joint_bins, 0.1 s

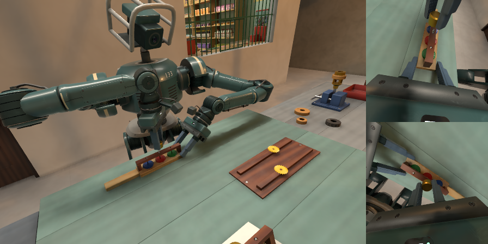R joints 108 33 -89 119 -72 91 -149, 346 -84 87, 0 1 -100, 82 -57 0, 25. L joints 69 48 -79 134 -105 43 1, 332 -11 21, 10 -79 -61, -99 -13 0, 47. Torso joints 261. Base. Camera 833 -189 415, -82 33 -47, 42 90 -10

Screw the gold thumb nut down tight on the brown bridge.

127 129 128 129 127 128 129 35 128 128 128 128 128 128 128 85 128 128 128 128
